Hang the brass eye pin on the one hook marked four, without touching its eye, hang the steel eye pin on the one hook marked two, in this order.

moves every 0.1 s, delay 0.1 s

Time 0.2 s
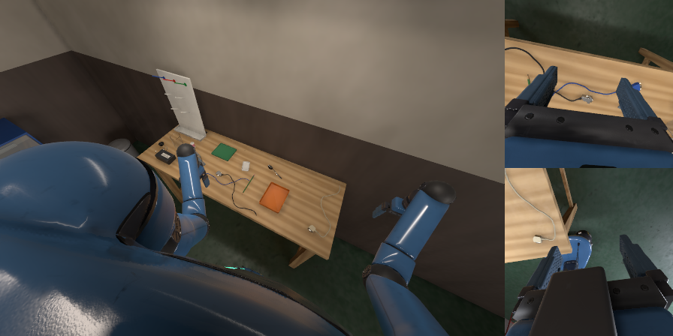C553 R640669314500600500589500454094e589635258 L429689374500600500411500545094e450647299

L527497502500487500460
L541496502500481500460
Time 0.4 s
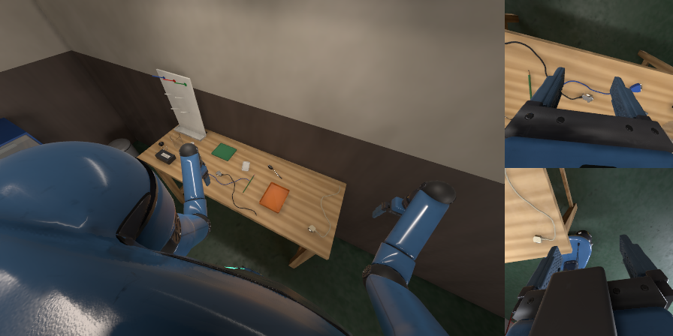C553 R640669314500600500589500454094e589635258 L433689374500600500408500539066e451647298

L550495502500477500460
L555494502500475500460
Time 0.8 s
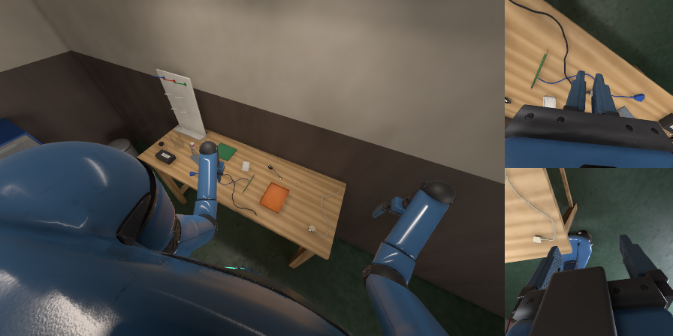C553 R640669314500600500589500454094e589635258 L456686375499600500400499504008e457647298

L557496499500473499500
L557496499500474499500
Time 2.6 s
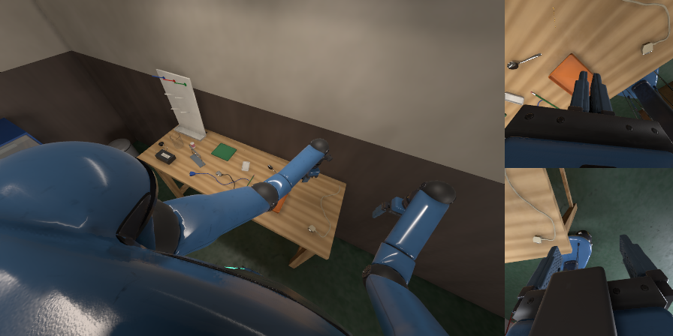C553 R640669314500600500589500454094e589635258 L568678370499600499516500401008e508621315

L511497500500494499500
L503498500500498499500
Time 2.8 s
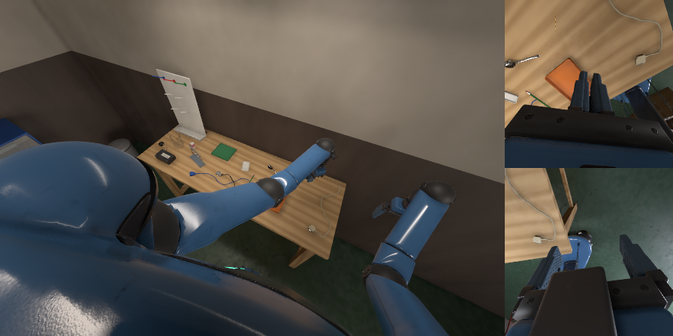C553 R640669314500600500589500454094e589635258 L572677370499600500523500403008e512616317

L500499500
hold
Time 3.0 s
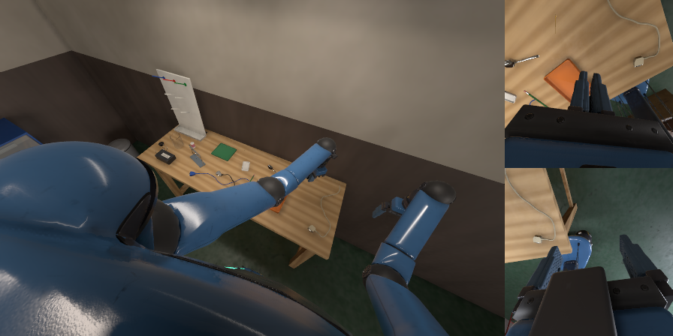C553 R640669314500600500589500454094e589635258 L573677370500600500524500403008e513615317

hold
B502502500
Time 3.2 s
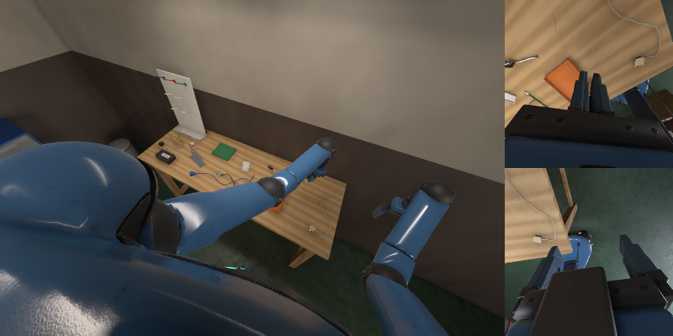C553 R640669314500600500589500454094e589635258 L573677370500600500524500403008e513615317

B506506500
B511512499
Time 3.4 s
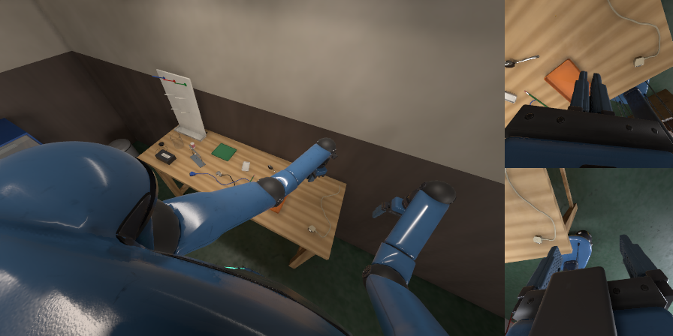C552 R640669314500600500589500454094e589635258 L573677370500600500524500403008e513615317

B516519499
B521524499
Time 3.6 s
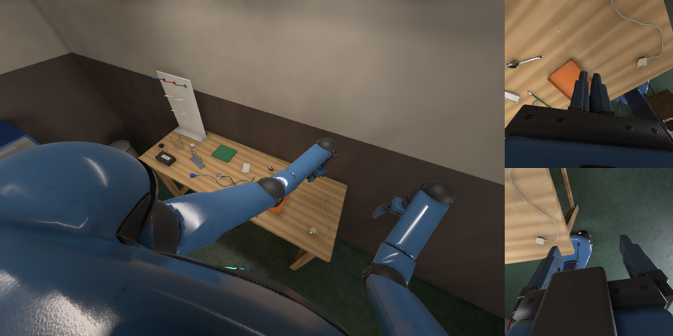C552 R639669315500600500589500454094e589635258 L572676371500600500524500403008e513615317

B524527499
B526529499
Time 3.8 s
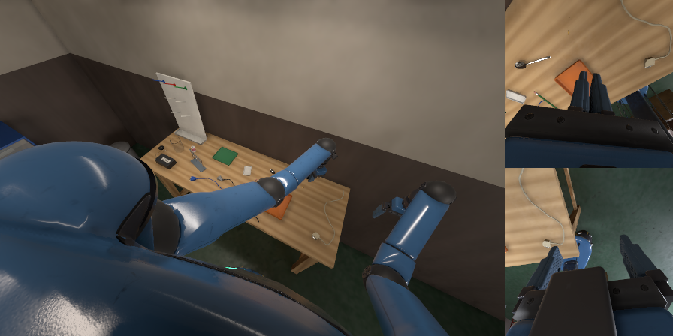C552 R640669314500600500589500454094e590635256 L573677370500600500524500403008e514615315

B528531499
B528531498
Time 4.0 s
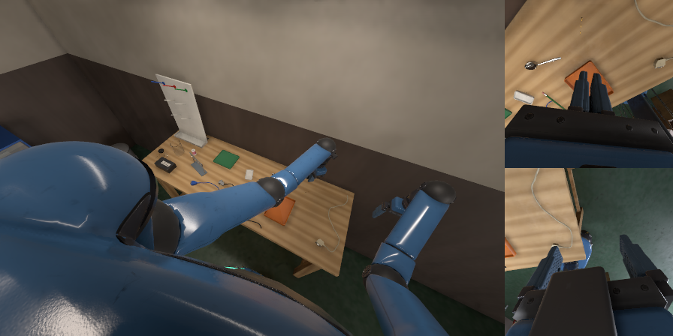C553 R640669314500600500589500454094e590635255 L573677370500600500524500403008e514615314

B526529498
B523526499
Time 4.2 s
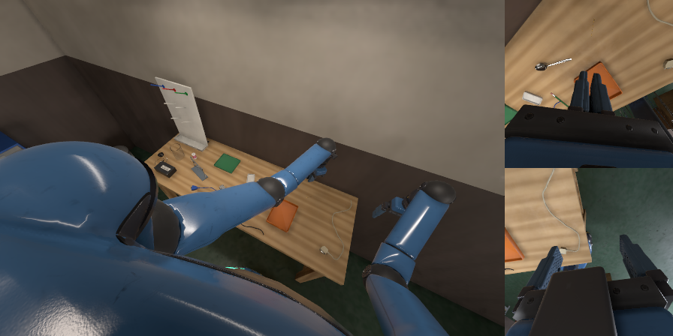C553 R640669314500600500589500454094e590635255 L573677370500600500524500403008e514615315

B520523499
B516518499
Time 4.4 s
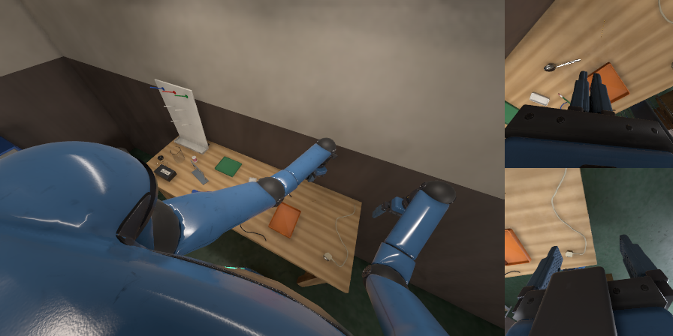C553 R640669314500600500589500454094e590635255 L573677370500600500524500403008e514615314

B512512499
R501499497 B506506500
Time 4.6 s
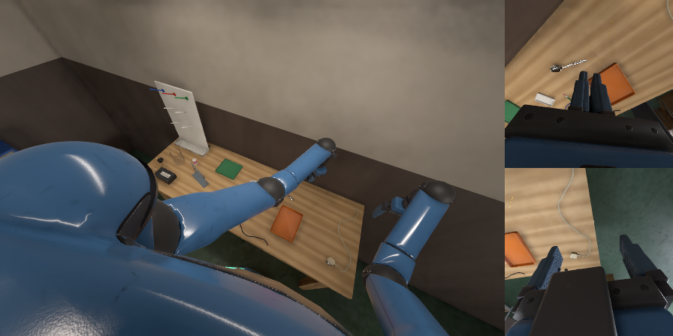C553 R640669314500600499589500454094e590635256 L573677370500600500524499403008e514615315

hold
hold
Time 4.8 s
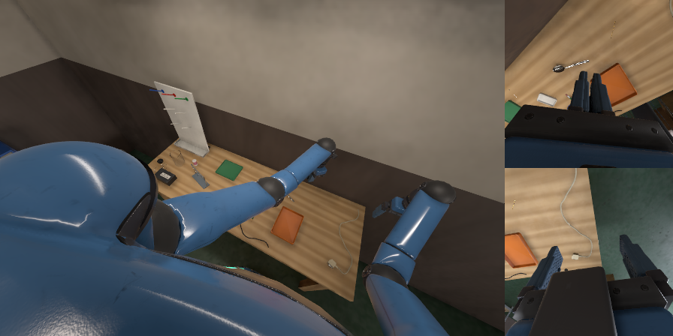C553 R640669314500600499589500454094e589635256 L573677370500600499524499403008e513615316

hold
hold
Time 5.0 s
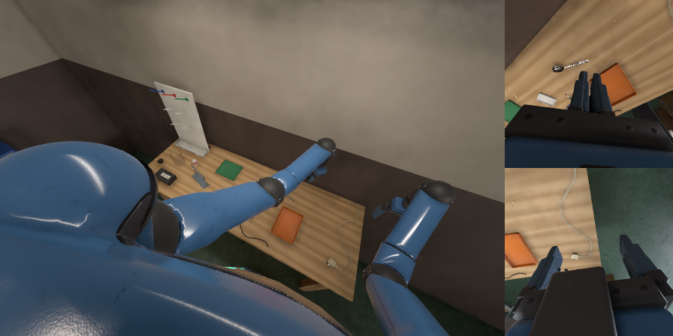C553 R640669314500600500589500454094e589635258 L573677370500600500524500403008e513615317

hold
hold
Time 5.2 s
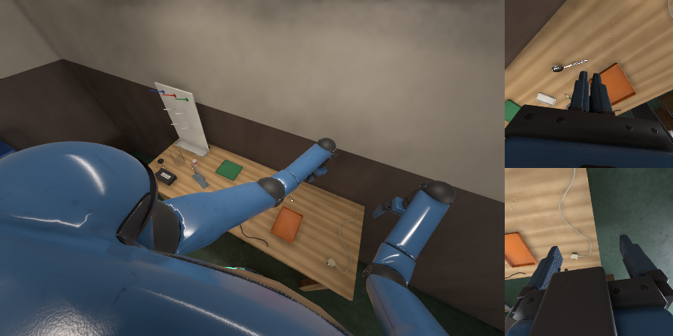C552 R640669314500600500589500454094e589635258 L573677370500600500524500403008e513615317

hold
hold
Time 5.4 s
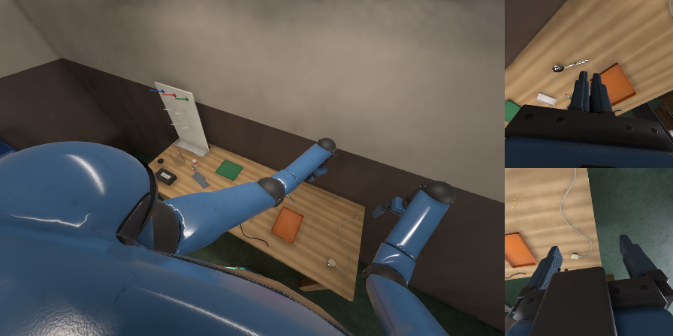C553 R640669314500600500589500454094e589635257 L573677370500600500524500403008e513615316

hold
R504499506 L506493492500500500492
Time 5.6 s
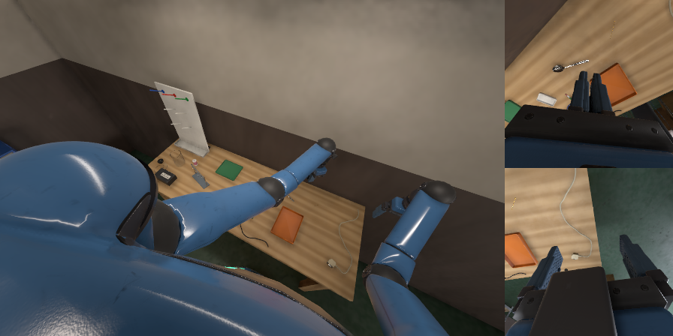C553 R640669314500600500589500454094e589635257 L573677370500600500524500403008e513615317

R508498515501500499500 L514486485
R512495522502500498500 L521481478500499500500
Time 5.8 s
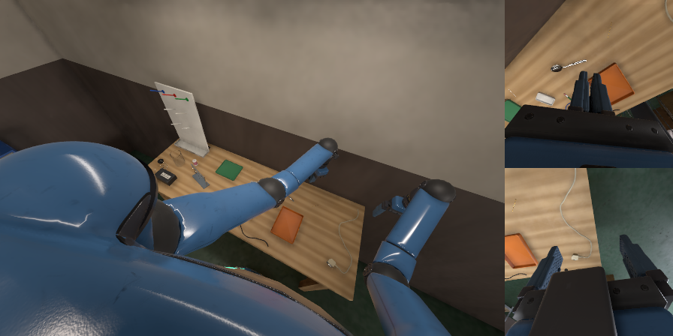C553 R641669316500600500589500454094e590635259 L575675368500600500524500403008e514615317

R515493524502499498500 L523479474
R512489516503499497500 L520481477500499500500
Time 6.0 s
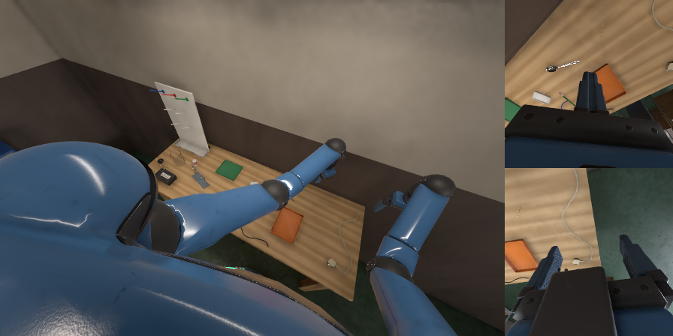C553 R644668321502600501589499454094e592632261 L580670363500600500524500403000e516615314

R507486507503499496500 L515486483
R503491502 L507492490
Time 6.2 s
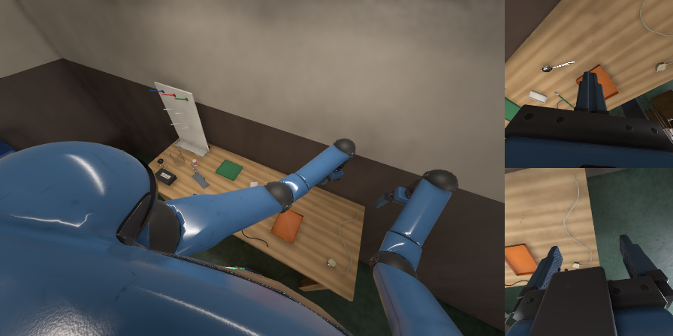C553 R646665324504600504589498455094e593629264 L584667358500600500525500403000e518614311

R500496500501500499500
hold
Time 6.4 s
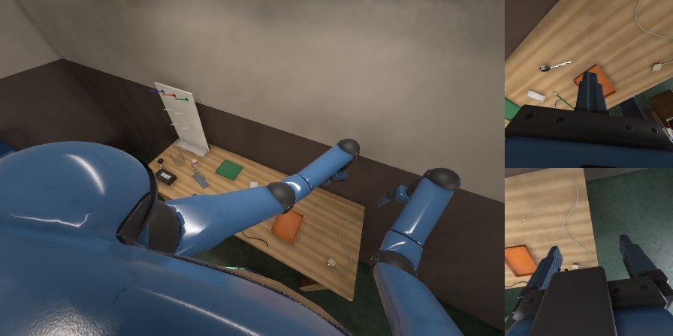C553 R647664325505600504589497455094e594629265 L585665357500600500525500403000e519613311

hold
hold
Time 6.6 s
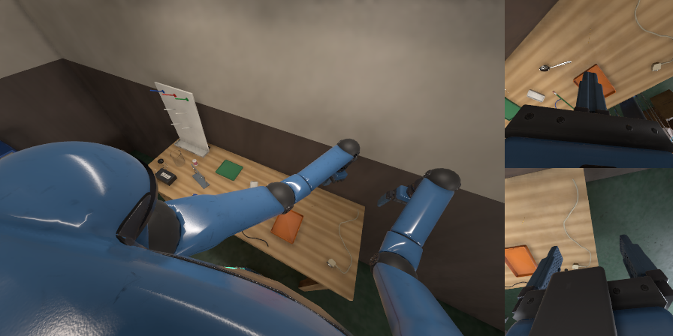C553 R647663325506600505589497455094e594629264 L585665357500600500525500403000e520613311

hold
R500501499 L500501499
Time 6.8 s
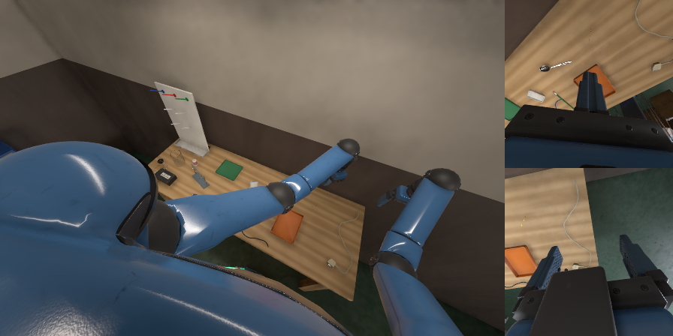C553 R647664325506600505589497455094e594629264 L585665357500600500525500403000e520613311

R500504499e500504500 L499504499e500505500
R500509500e501510500 L499509500e500510500
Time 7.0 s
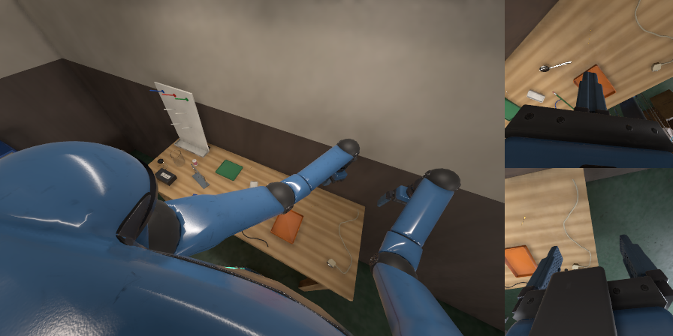C553 R647664325506600505589497455094e593629264 L585666357500600500525500403000e519613311

R500514500e501515500 L500514500e501515500
R500519500e500519500 L500519501e500518500
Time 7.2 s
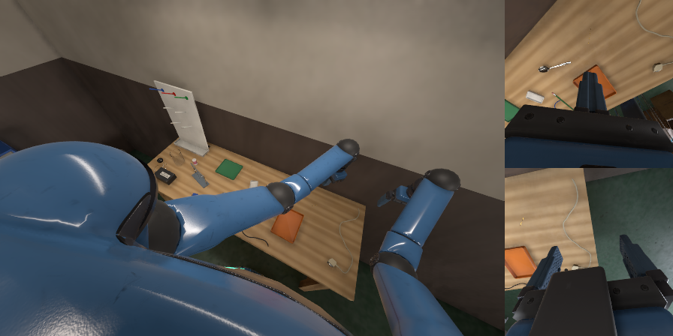C553 R647664325506600505589497455094e594628264 L585666357500600500525500403000e520612311

R500523500e500521499 L500523500e500520500
R500525500e499521499 L500525500e500520499
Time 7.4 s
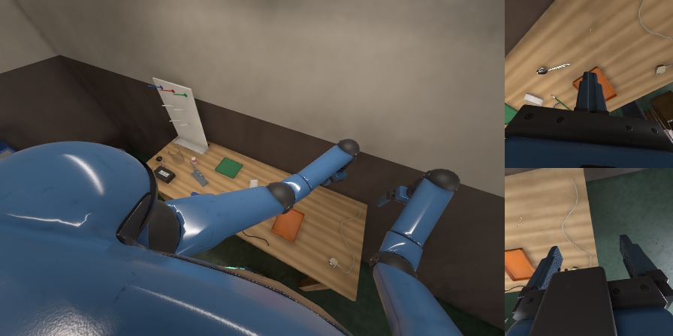C553 R647664325506600505589497455094e594628264 L585666357500600500525500403000e520612311

R499522500e500520500 L500522499e500520499
R499519500e500520500 L500519499e500520500
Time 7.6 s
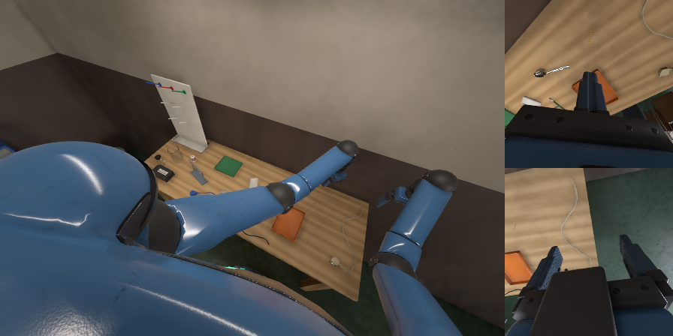C553 R647666325505600505589497455094e593628264 L585668357500600500525500403000e519612311

R500518500e500520500 L500518500e500520500
R500519500e500520500 L500519500e500520500
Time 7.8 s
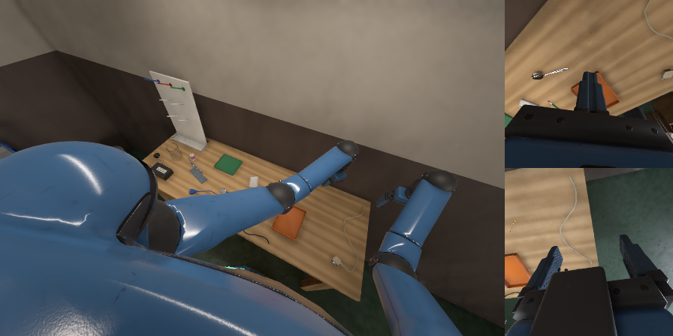C553 R647665325506600505589497455094e593628264 L585667357500600500525500403000e520612311

R500518499e500520500 L499518500e500520500
R500519499e500520500 L500519500e500520500
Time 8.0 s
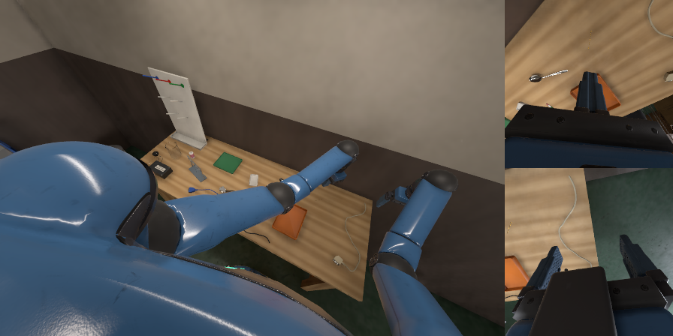C553 R647665325506600505589497455094e593628264 L585667357500600500525500403000e520612311

R500521500e500520500 L500521500e500520500
R499520500e500520500 L500520500e500520500
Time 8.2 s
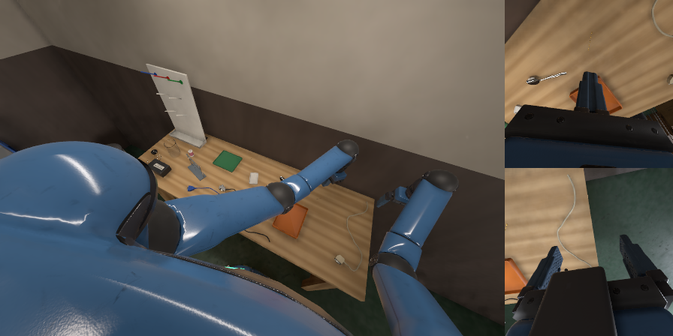C553 R647665325506600505589497455094e593628264 L585667357500600500525500403000e520612311

R499519500e500520500 L499519500e500520500
R500518500e501519500 L499518500e500520500
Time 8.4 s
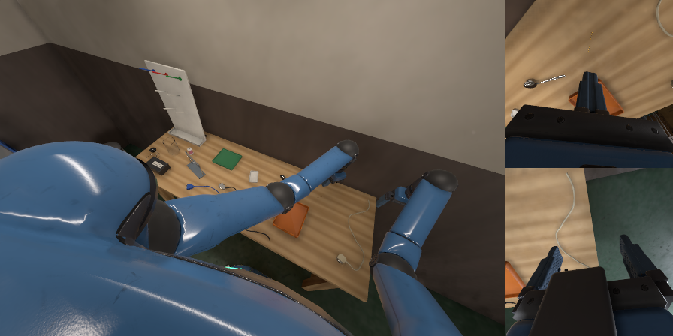C553 R647665325506600505589497455094e593628264 L585667357500600500525500403000e520612311

R500519500e501519500 L500519500e500520500
R500519500e500520500 L500519500e501520500
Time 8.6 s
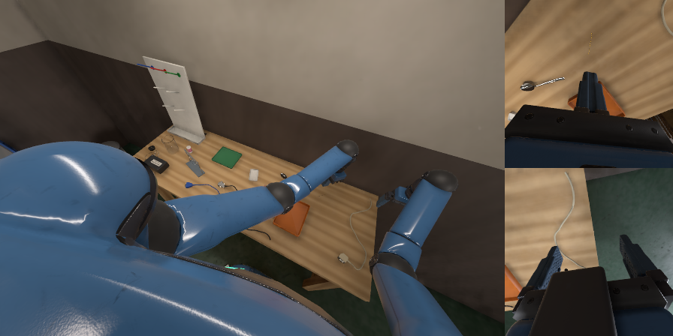C553 R647665325506600505589497455094e593628264 L585667357500600500525500403000e519612311

R500520499e500521500 L500520499e500520499
R500519499e500520500 L500519499e500520499
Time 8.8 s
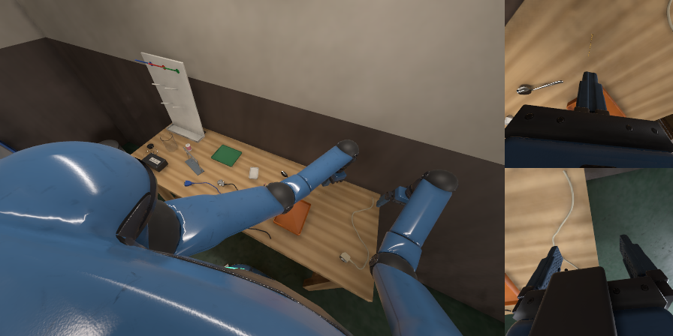C553 R647665325506600505589497455094e593628264 L585667357500600500525500403000e520612311

R500519500e500519500 L500519500e500519500
R499519500e500519500 L500519500e500519500
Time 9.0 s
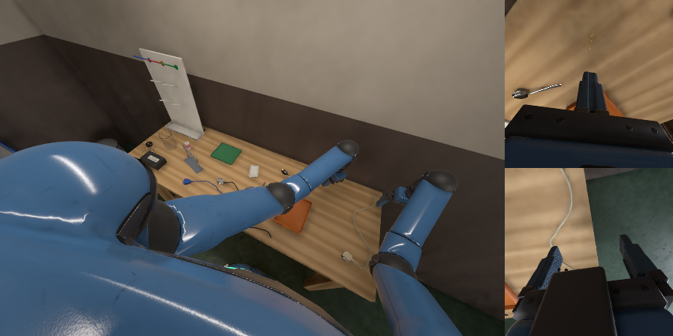C553 R647665325506600505589497455094e593628264 L585667357500600500525500403000e519612311

R499518500e500519500 L500518500e500519500
R500518500e501519500 L500518500e500520500
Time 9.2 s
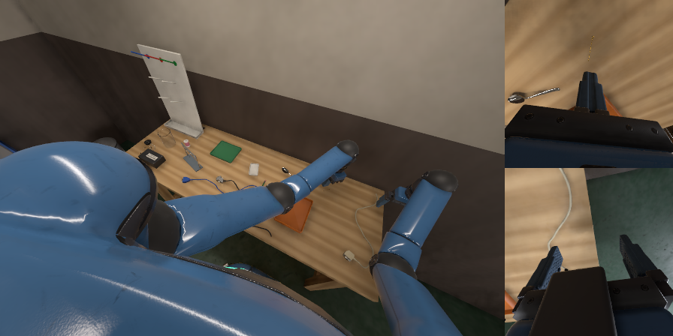C553 R647665325506600505589497455094e593628264 L585667357500600500525500403000e520612311

R500515500e501519501 L500515500e500520500
R500511500e501516501 L499511500e500517500
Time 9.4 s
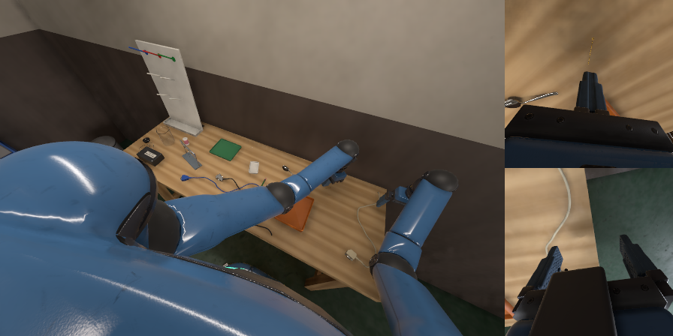C553 R647665325505600505589497455094e593628264 L585667357500600500525500403000e520612311

R500506500e501509501 L500506500e500509500
hold
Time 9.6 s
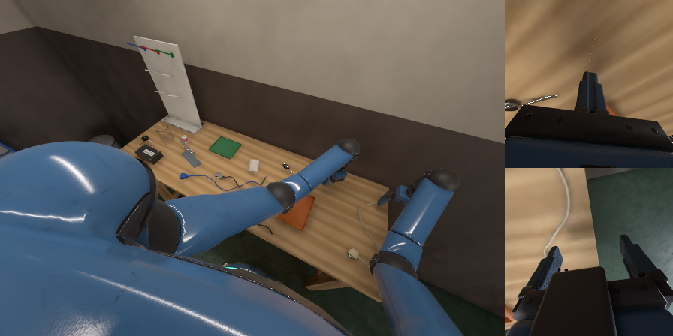C553 R647664325506600505589497455094e593628264 L585665357500600500525500403000e519613311

hold
L499500499500500500510
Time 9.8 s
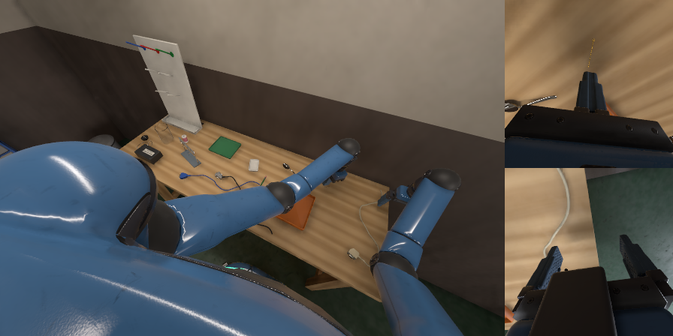C553 R647663325506600505589497455094e594629264 L585665357500600500525500403000e520613311

L499500499500500500509
L500500500
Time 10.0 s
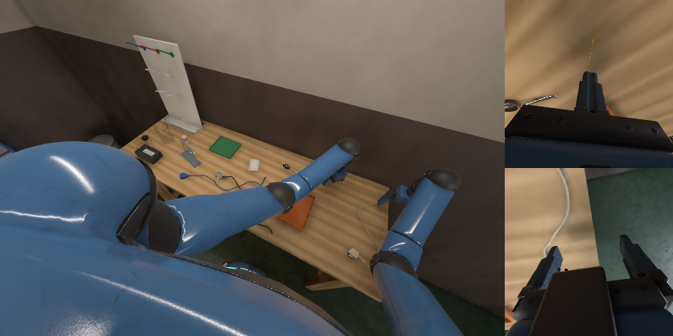C553 R647663325506600505589497455094e594629264 L585665357500600500525500403000e520613311

hold
L500501500
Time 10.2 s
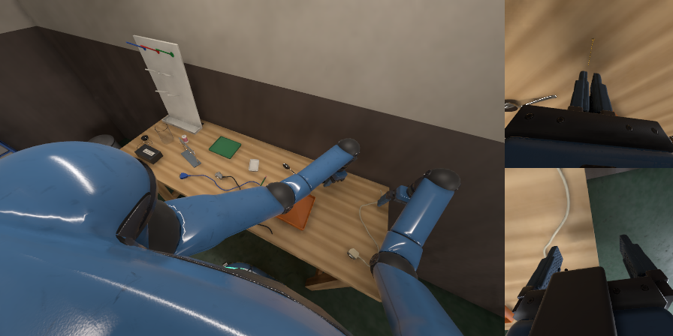C553 R647664325506600505589497455094e594629264 L585665357500600500525500403008e520613311

L499510500
L499519500
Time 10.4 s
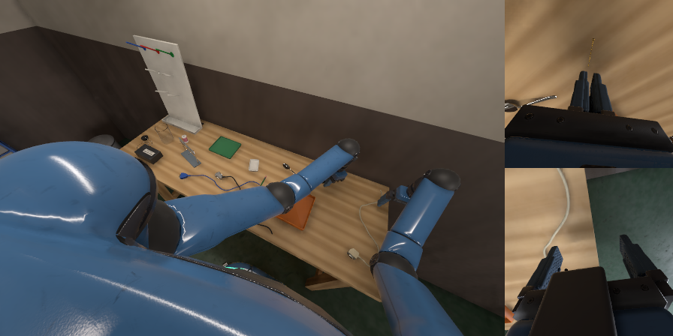C553 R647664325506600505589497455094e594629264 L585666357500600500525500403008e520613311

L499521501
L499518501
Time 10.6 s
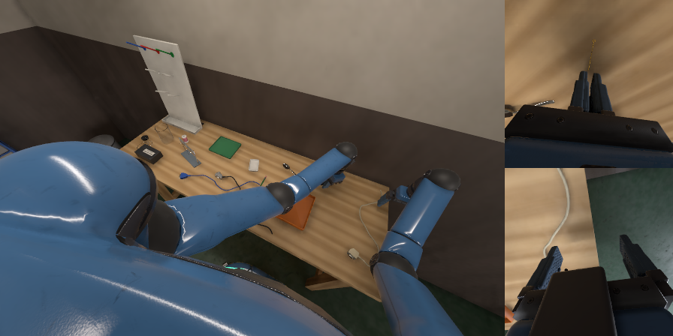C553 R647664325506600505589497455094e594629264 L585671357500600500525500403008e519613311

L499513500501500500500
L499510500
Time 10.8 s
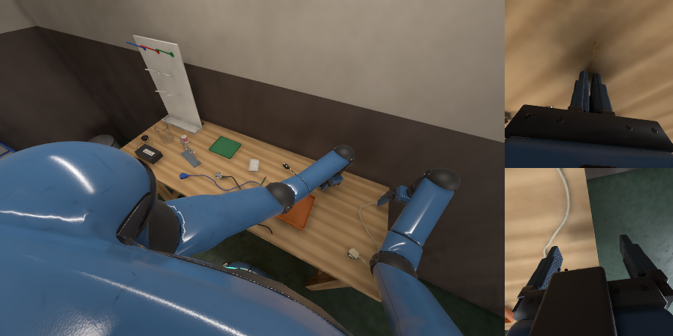C553 R647664325506600505589497455094e594629264 L585674357500600500525500403008e519613311

L500506499
hold
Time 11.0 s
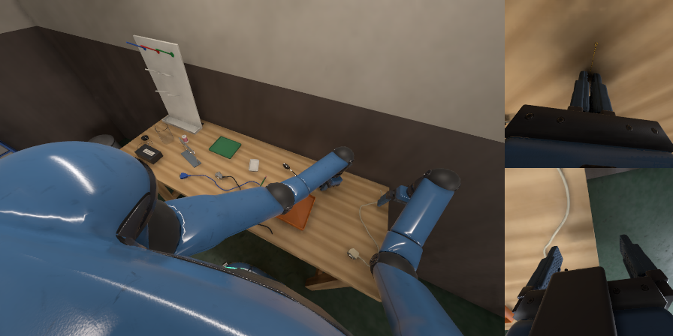C553 R647663325506600505589497455094e594629265 L585676357500600501525500403008e519614311

hold
L500503500
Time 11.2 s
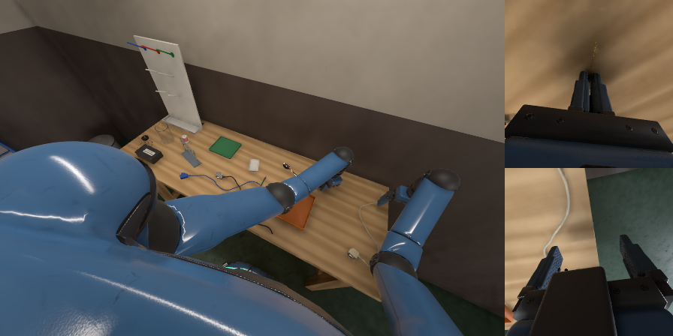C553 R647663325506600505589497455094e594629265 L585676357500600501525501403008e520613311

R500500500 L500501500500500500497
hold
hold
